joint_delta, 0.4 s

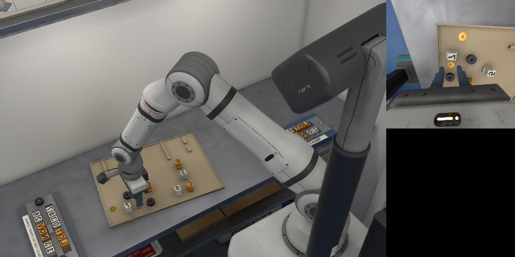R joints -35 48 102 0 30 125, 502 310 50, 0 0 -100, 100 -1 0, 30. Torso joints 587. Base. Camera -361 558 1159, 64 -34 -68, -50 -86 -4

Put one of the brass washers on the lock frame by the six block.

R500517496500486500500 B500500500
